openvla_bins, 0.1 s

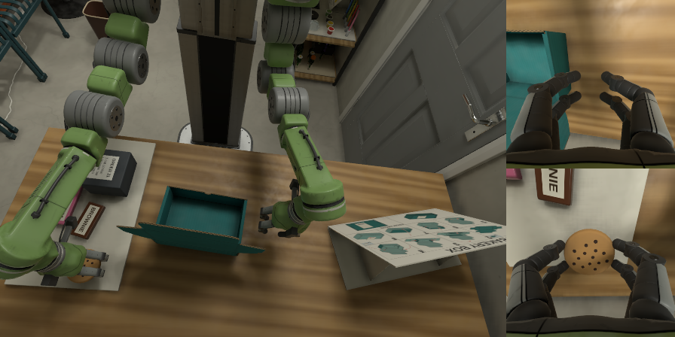R -432 244 664, -13 43 89, 99 10 10, 69, tips 18 -45 147, 18 40 146, -18 41 146, -18 -44 146. L 58 158 723, -31 40 87, 94 25 22, 29, tips 18 23 146, 18 -22 146, -18 -23 147, -18 23 146. Base. Camera 1637, 13 -43 -89

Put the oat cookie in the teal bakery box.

129 126 123 128 128 128 110 128 128 128 128 128 128 128 128 128 128 128 128 128 128 128 128 128 128 59 128 128 128 128 128 128 128 128 128 128 128 128 128 128 128
